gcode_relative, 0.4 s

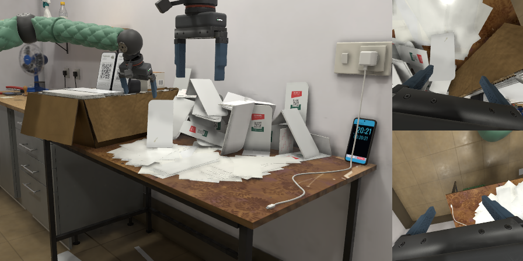R 597 -658 325, 0 0 -100, 0 100 0, 110. L 846 -68 224, 39 29 -88, -48 87 8, 110. Camera 64 -1225 359, 67 72 -20, 73 -68 2

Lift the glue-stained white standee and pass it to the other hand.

T1 G91 G1 X0.0 Y-0.1 Z0.0
T2 G91 G1 X28.1 Y-33.1 Z-34.9 A3.7 B-11.1 C10.9 S110.0
